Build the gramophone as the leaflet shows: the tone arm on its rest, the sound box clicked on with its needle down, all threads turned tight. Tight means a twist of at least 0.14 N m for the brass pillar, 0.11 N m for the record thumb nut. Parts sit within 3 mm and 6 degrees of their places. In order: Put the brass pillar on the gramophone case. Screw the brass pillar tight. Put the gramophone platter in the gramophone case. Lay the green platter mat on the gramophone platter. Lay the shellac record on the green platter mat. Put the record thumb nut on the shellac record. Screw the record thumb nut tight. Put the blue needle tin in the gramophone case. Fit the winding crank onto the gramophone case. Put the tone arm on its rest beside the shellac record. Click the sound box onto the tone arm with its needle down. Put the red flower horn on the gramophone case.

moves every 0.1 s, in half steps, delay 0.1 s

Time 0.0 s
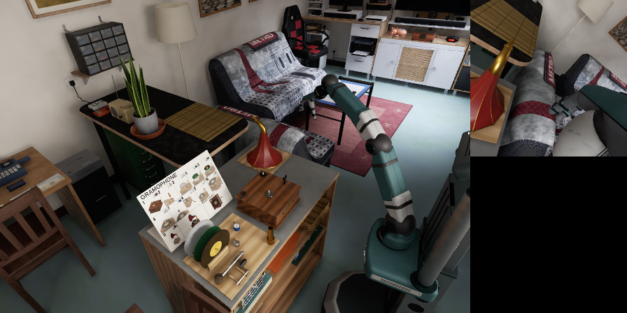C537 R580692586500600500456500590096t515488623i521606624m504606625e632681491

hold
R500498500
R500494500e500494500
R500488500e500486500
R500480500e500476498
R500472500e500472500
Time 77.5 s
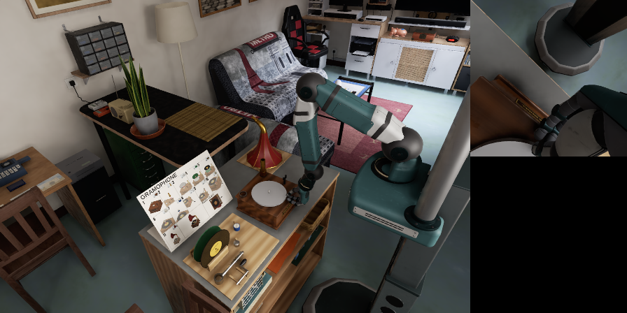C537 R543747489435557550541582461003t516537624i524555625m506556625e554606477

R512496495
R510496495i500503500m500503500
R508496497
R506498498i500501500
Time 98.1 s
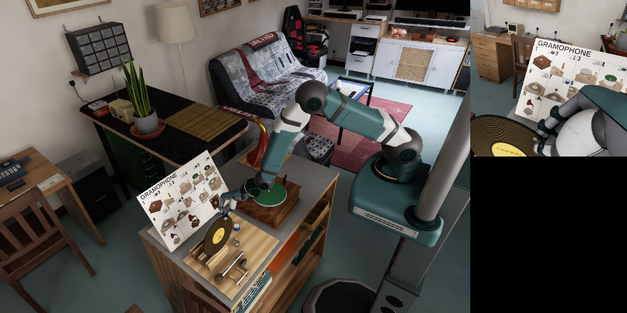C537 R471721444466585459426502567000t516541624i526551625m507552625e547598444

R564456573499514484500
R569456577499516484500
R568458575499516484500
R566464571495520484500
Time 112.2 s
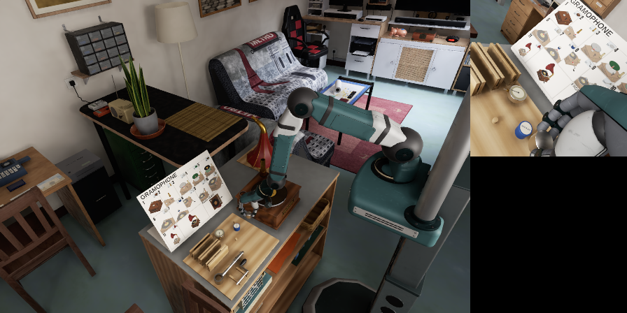C537 R496746470497600494407499538020t515529624i524564625m506564625e543610459

R554444570500518498500
R554452570500518500500
R556470572500520500500
R556488576500522500500
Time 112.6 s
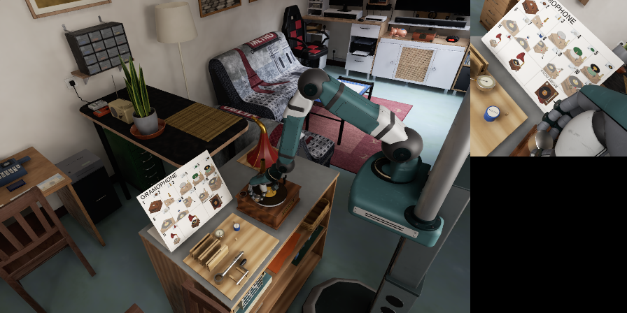C537 R507735484496600494413499550020t515529624i524564625m506564625e553598466

R556506576500520498500
R554516570500520498500
R542516553500514500500
R527510534502510500500
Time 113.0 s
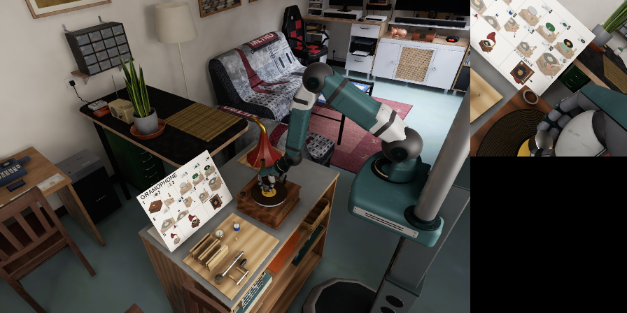C537 R518737498496600494422500562020t515529624i524564625m506564625e558597476

R513504517
hold
hold
R500500502
hold
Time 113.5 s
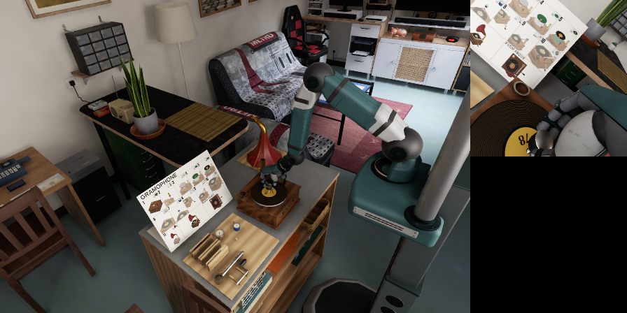C537 R521738501496600495423500564020t515529624i524564625m506564625e559598479

hold
R500506500
R500512500
R500514500
R500514500
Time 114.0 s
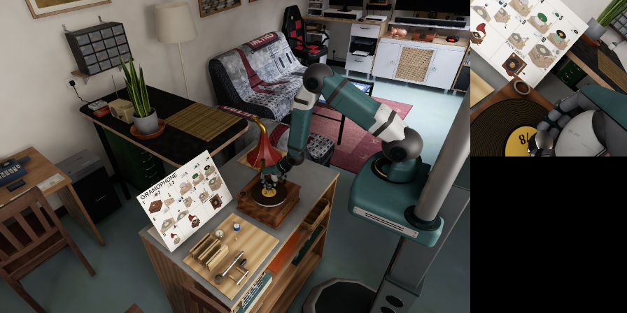C537 R521739501496600495423500564020t515529624i524564625m506564625e559600480

R500516500
R502518500
R500514500
R500508500
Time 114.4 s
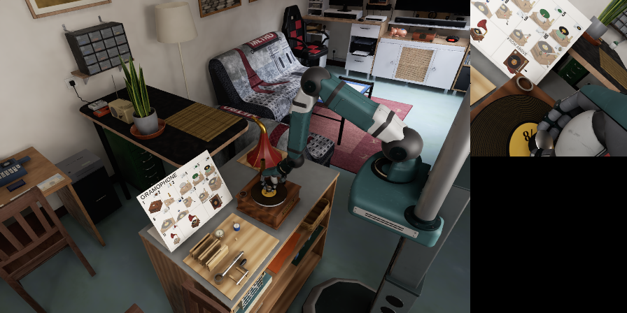C537 R521742501496600495423500564020t515529624i524564625m506564625e558603481

hold
hold
R500502502496508504500
R502502502491518509500
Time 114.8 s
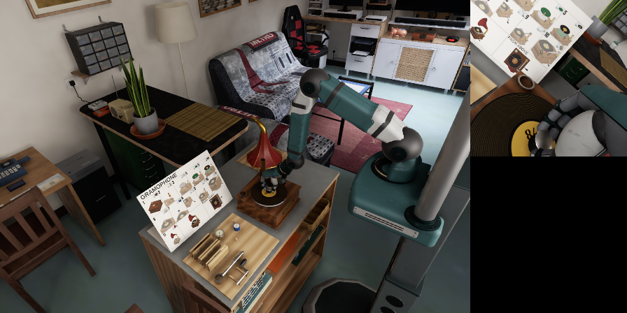C537 R521743501496600495423500564020t515529624i524564625m506564625e557604481

R504502504483532517500
R506502503476546526500
R508502503475552534500
R508504503475552538500t503519494
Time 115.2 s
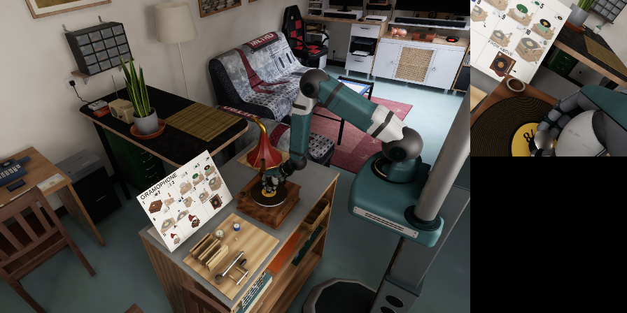C537 R521743501482597487439499579020t514529624i524564625m506564625e557605482

R508506501479548542500
R508506499482542544500t502514496i498492498m500494498
R508506499487530537500t500505499i499498500m500498500
R504504500492520525500t500499500i500501500m500501500
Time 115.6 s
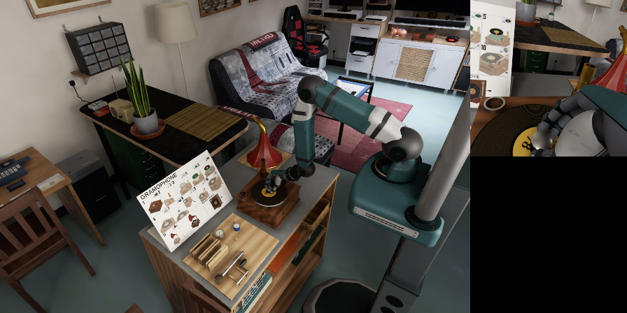C537 R521743501449585484470500595020t515529624i524564625m506564625e556613486

R502504500497510514500t500497500i500503500m500503500
Rt500496500i500505500m500505500
R500500500500500500500t500491500i500510500m500510501
Rt501493500i500507500m500511501
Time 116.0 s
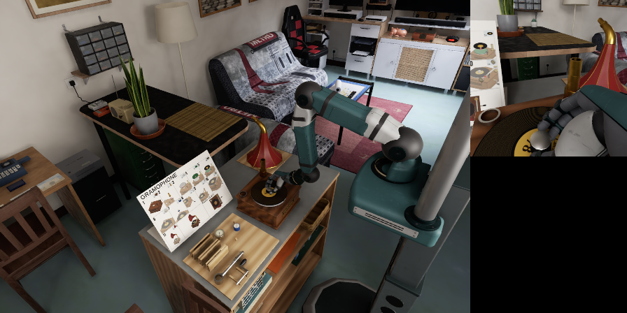C537 R522744501438577487478500598027t514525624i524568625m506566624e555618487

Rt501496500m500510501
Rm500507500
R498500500
R498490500
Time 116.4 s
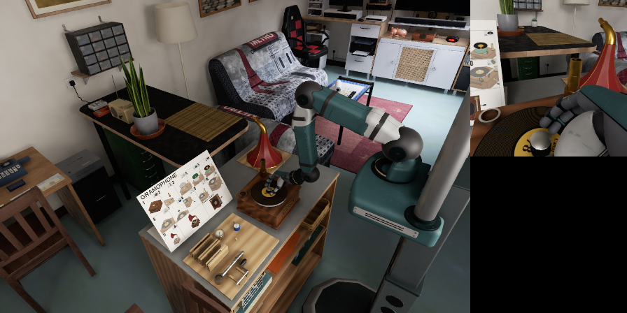C537 R522744501439578486478500598042t515519624i524575625m507577625e555617487

R500480500500498498500m499500500
R498478500505492490500m500496500
R496484500510482479500m500495500
R492490501517466464500
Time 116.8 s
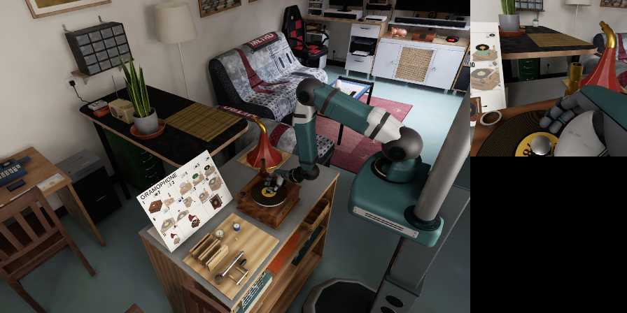C537 R521741501441580486476499597043t515519625i524575625m506578625e556613486

R488496499524452450500
R486498499527436442500
R486498497527426438500
R486498495523420438500
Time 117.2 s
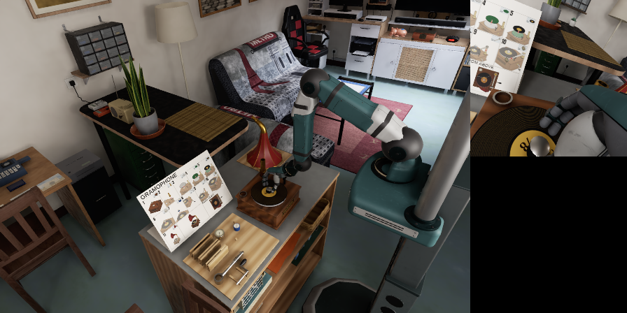C537 R521740501475596486445498583041t515519625i524575625m506574625e558604482

R486500495521414440500
R487502493517410444500
R489504493514408449500
R493504491512404455500
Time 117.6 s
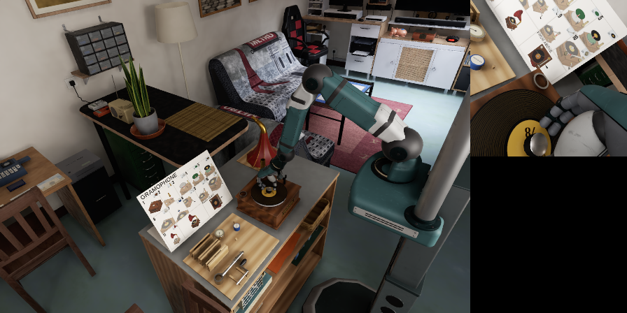C537 R520741501522598501410520538041t515519625i524575625m506574625e558599478

R495504490513400461500
R499502490513400467500
R503502490512400473500
R507500491512398477500
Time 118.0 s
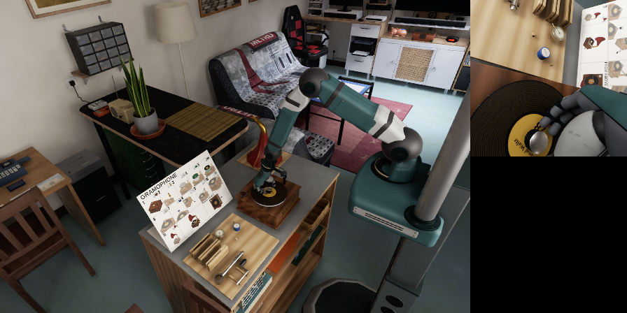C537 R519741500537586533414546476041t515519625i524575625m506574625e555601475

R507500491510396479500
R507500493508398481500
R510500497509400483500
R512498499507400485500
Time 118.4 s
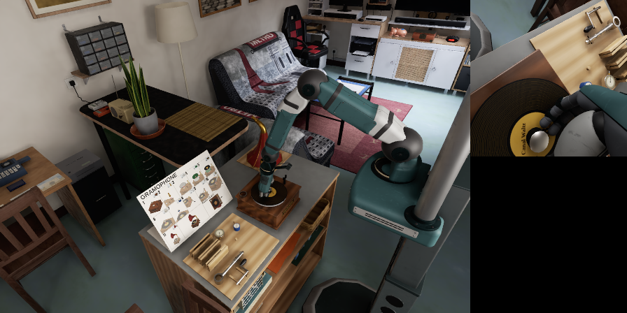C537 R520741499514578560459560432041t515519625i524575625m506574625e553601472

R512498501505402486500
R510498503503404486500
R508496505501406486500
R506496505499416488500
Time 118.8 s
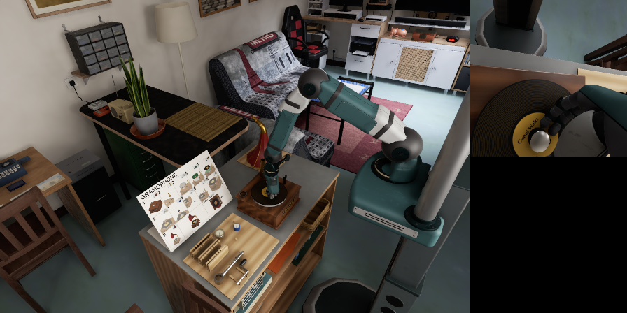C537 R521740499477576560519564426041t515519625i524575625m506574625e554600472

R505498508497430492500
R504498506498450494500
R502498502498470496500
R500498500500486498500
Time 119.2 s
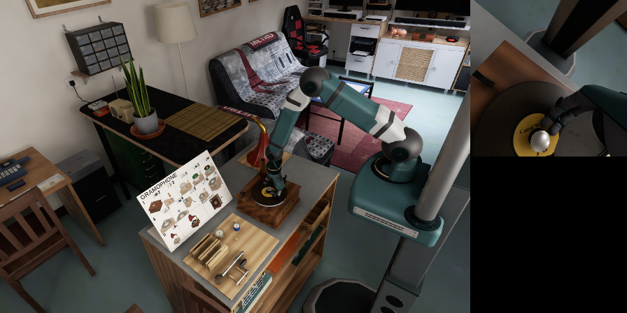C537 R521740500456579542557561445041t515519625i524575625m506574625e555600474

hold
hold
hold
R495502506
R491502511500502500500
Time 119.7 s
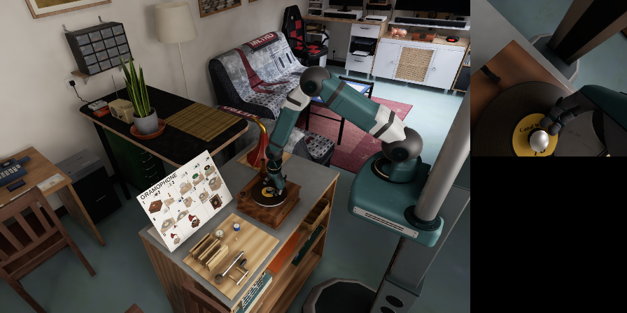C537 R521740500454580539561560449041t515519625i524575625m506574625e555599474

R493500509500514500500
R494500504500532500500
R492502503500560502500i500499500
R492502503502586502500m500497500
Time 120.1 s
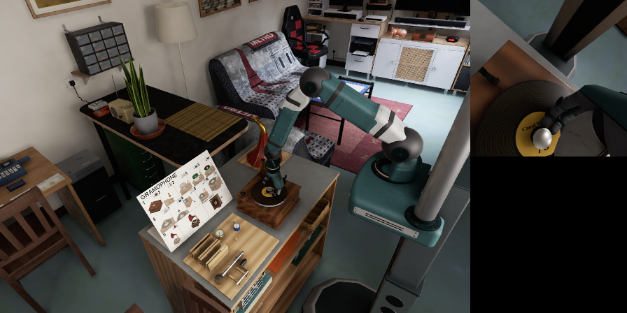C537 R520740501459580543556560442042t515519625i524575626m506576625e555600474

R490500501500602502500i500498500
R490502503500608500500m500495500
R490502505500614500500m500494500
R493502507500616502500m500494500
